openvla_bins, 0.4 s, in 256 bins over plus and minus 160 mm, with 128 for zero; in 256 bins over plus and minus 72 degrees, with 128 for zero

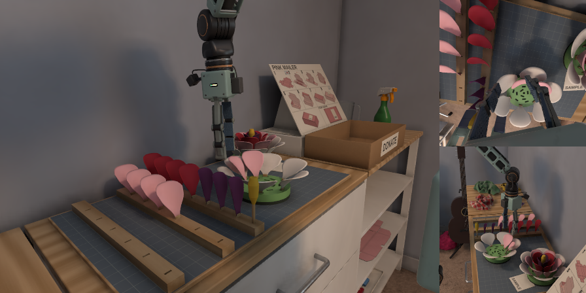R 14 0 705, 8 97 24, 31 -25 92, 66. Base. Camera 1108, -3 -97 -25

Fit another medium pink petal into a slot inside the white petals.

76 139 72 130 154 138 121 128 128 128
